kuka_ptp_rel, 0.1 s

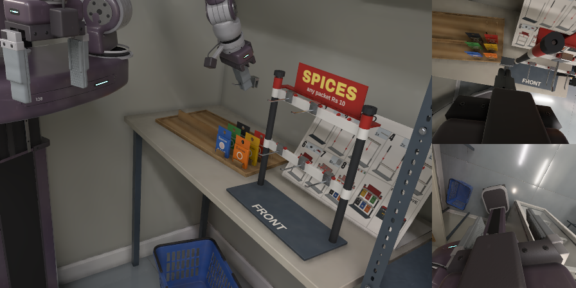R joints 0 0 -6 140 0 46 0, 298 -186 418, 1 1 -100, 0 -100 -1, 94. L joints 24 18 13 130 80 -20 -45, 364 407 318, 20 46 -86, 89 -45 -3, 3. Torso joints 861. Base. Camera 767 -573 601, -40 82 -41, 88 47 10

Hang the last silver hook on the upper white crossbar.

L: PTP_REL {A1 -3.30, A2 2.31, A3 -3.39, A4 -1.22, A5 7.39, A6 -1.35, A7 -5.25}
L: GRIP(0.1)
